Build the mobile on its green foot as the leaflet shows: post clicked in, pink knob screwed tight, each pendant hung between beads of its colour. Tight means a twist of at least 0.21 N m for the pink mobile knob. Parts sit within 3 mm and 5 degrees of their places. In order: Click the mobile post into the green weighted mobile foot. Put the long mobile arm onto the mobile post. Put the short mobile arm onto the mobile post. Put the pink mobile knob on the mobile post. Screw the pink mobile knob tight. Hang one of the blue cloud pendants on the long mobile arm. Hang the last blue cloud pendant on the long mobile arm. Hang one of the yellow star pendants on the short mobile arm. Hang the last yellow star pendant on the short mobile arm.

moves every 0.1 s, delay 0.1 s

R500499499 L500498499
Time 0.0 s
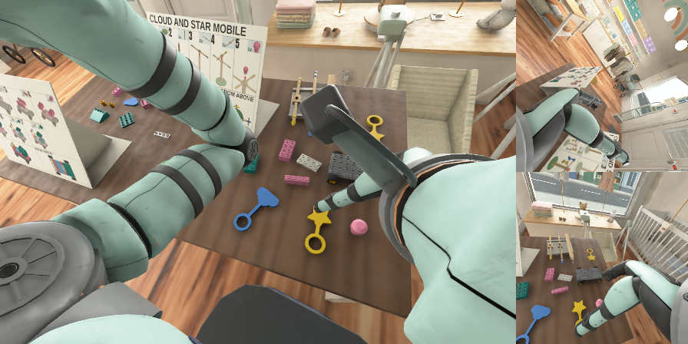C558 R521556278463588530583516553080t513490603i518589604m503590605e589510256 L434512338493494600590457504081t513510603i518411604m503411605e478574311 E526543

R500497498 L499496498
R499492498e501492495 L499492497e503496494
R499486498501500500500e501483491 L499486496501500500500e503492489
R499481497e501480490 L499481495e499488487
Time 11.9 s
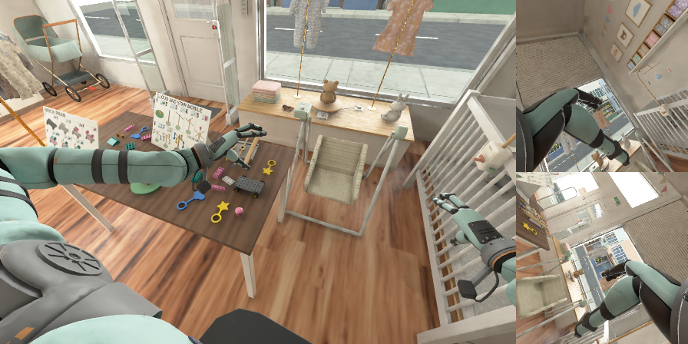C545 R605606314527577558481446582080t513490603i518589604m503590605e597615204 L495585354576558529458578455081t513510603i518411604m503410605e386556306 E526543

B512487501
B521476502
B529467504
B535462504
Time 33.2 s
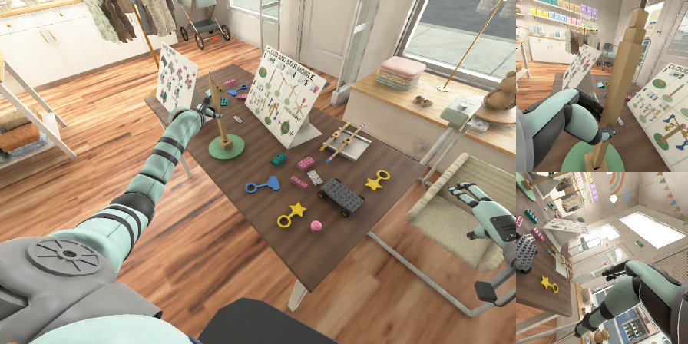C550 R601602302527577557481446582080t513490603i518589604m503590605e606603189 L455615418564557551562499422017t513476604i518446605m504446604e422601306 E526543

L500506498
L500505499
L500503499
L500500499
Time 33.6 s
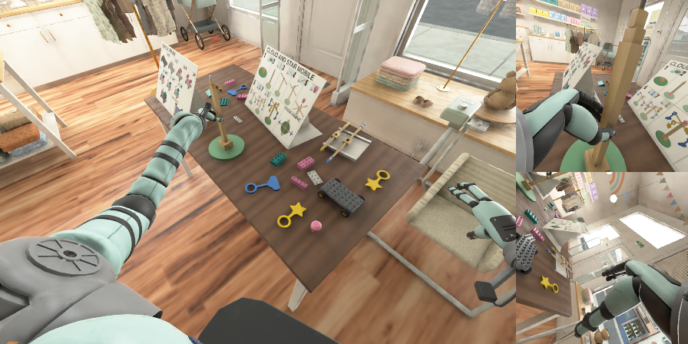C550 R601602302527577557481446582080t513490603i518589604m503590605e606603189 L455618418564557551562499422017t513476604i518446605m504446604e423602306 E526543

hold
hold
L500499499t501484495i500509498m500506498
L500501498500498500500t502475490i499515495m500510496
L500504498501497500500t503472488i499517494m500511496
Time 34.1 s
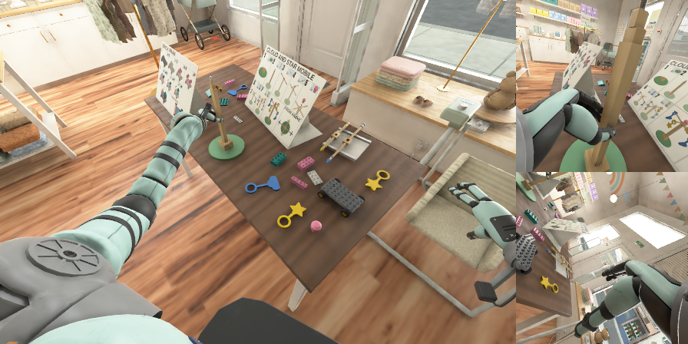C550 R601602302527577557481446582080t513490603i518589604m503590605e606603189 L455619418564557551563499422017t513476604i518446605m504446604e423602305 E526543

L500505499501497499500t503471487i499518493m500512495
L500505499500497499500
L500506499500498500500
L499506499
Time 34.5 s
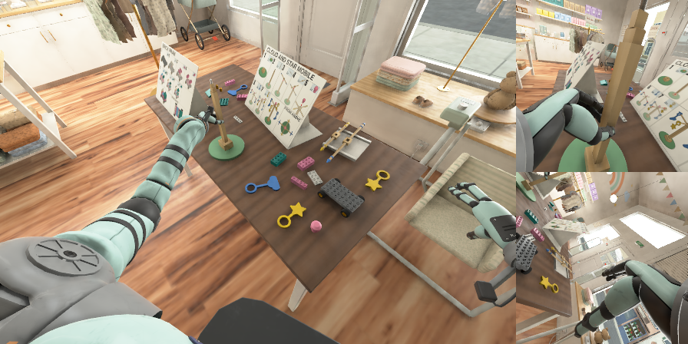C550 R601602302527577557481446582080t513490603i518589604m503590605e606603189 L455622418562557554566499425016t512475604i518447605m503446605e426604305 E526543

L499505499
L500507498
L500510499
L500511500e499499501
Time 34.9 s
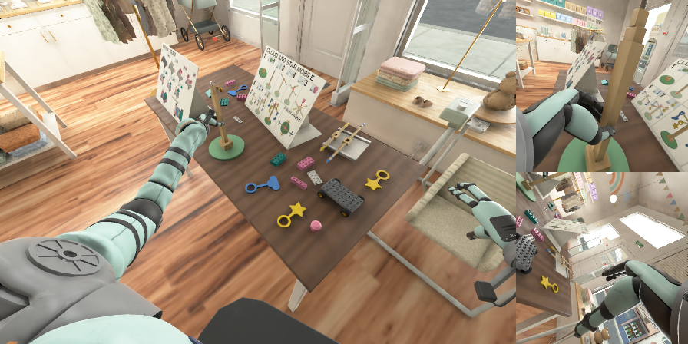C550 R601603303527577557481446582080t513490603i518589604m503590605e606604191 L455623419562556555566500425016t514475604i519447605m503446604e426604305 E526543

L500511500e499499501
Lt502472488i498520492m500510497
hold
L500509501
